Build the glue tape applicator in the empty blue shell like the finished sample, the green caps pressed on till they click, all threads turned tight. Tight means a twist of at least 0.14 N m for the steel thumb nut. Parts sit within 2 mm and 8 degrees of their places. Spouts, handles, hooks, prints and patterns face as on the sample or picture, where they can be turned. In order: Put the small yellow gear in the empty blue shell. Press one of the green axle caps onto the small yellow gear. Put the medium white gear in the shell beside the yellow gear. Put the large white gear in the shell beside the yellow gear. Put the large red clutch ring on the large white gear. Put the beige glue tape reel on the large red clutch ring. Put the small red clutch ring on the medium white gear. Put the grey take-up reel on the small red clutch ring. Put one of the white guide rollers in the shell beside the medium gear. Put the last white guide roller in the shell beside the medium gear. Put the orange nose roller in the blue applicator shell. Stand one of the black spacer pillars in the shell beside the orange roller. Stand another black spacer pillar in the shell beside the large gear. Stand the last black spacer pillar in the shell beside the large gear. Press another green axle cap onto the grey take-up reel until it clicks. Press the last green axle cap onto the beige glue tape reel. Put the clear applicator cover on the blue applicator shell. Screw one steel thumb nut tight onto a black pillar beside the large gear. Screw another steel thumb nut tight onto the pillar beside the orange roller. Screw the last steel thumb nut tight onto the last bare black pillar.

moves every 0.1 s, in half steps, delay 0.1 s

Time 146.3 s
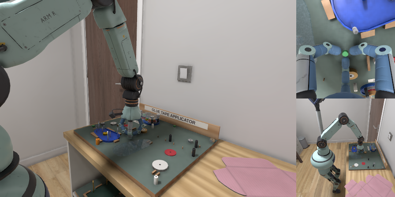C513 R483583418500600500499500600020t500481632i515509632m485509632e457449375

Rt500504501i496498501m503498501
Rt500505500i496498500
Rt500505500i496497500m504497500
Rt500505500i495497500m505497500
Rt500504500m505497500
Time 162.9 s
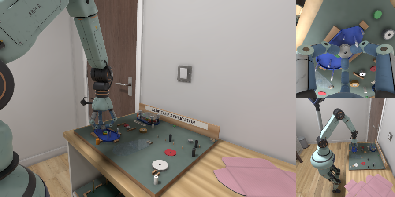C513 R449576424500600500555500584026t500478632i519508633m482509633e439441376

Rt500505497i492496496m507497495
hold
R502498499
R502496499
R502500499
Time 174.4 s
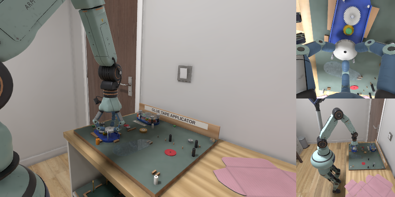C513 R461573412500600499588500548045t500468633i527514632m476514633e444437368

R500504500
R500508500
R500510500
R500510500
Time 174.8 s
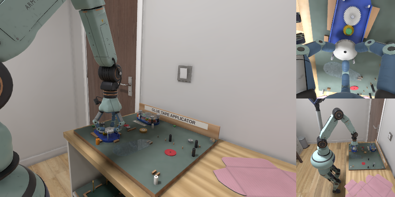C513 R461574412500600499588500548045t500468633i527514632m476514633e444438369

R500510500
R500508500t500505498i496497499m504496497
R500508500
R500508500
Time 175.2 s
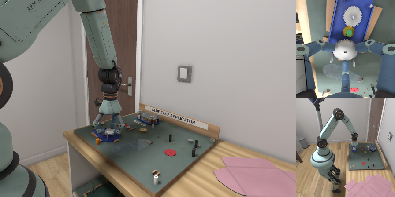C513 R461576412500600499588500548045t500468633i527514633m475514633e445439370

R500506500
R502506499
R502510499
R500510500
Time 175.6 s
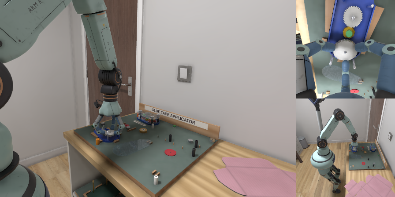C513 R461577412500600499588500548045t500468633i527514633m475514633e446440371

R500510500
R500510500
R500510500
R500510500
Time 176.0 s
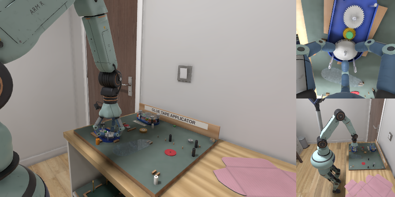C513 R461580411500600499588500548045t500468633i527514633m475513633e446442373

R500508500
hold
hold
Rt500503499i497498499m503498499
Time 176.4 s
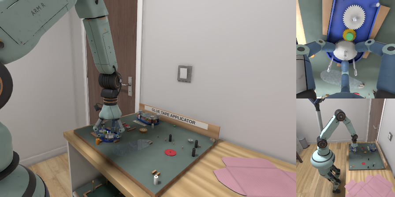C513 R461581411500600500588500548045t500468633i527514633m475513632e447442373

Rt500501500i499499500m501500500
Rt500498502i501501500m499501500
Rt500496505i503502502m497502500
Rt500496505i504502503m496502501
hold
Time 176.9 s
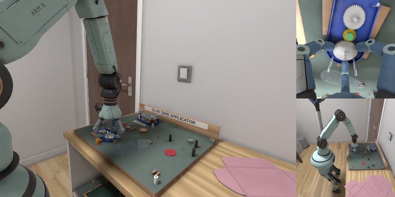C513 R461581411500600500588500548050t500465637i529515635m473514633e447442373

Rt500498501
Rt500499498
Rt500499498
Rt500500497
Rt500501500i501501501m498502503
